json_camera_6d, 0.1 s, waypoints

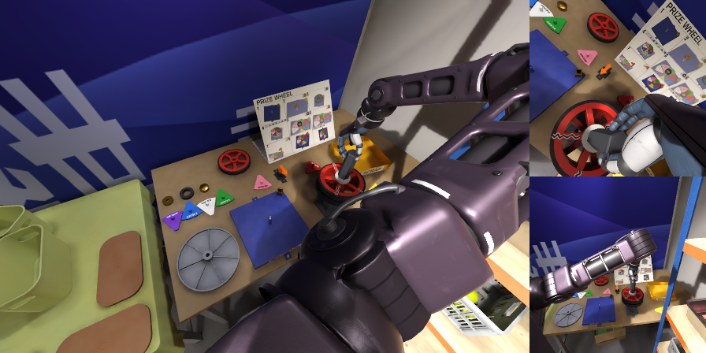R 260 -63 595, 21 86 46, -43 -34 84, 30, tips 14 17 104, 20 58 105, 5 61 105, -8 35 48, -18 35 43. Base. Head -48 50. Camera 700, 0 -64 -77
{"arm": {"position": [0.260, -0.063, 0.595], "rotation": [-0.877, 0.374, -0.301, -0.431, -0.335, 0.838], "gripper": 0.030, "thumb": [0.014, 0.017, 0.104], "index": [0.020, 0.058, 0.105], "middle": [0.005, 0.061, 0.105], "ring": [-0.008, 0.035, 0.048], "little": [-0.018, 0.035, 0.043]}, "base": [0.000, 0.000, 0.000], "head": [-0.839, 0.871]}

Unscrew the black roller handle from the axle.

{"arm": {"position": [0.259, -0.064, 0.594], "rotation": [-0.542, 0.645, -0.539, -0.758, -0.098, 0.645], "gripper": 0.015, "thumb": [0.012, 0.033, 0.100], "index": [0.019, 0.052, 0.104], "middle": [0.005, 0.052, 0.102], "ring": [-0.008, 0.035, 0.048], "little": [-0.018, 0.034, 0.043]}, "base": [0.000, 0.000, 0.000], "head": [-0.838, 0.871]}
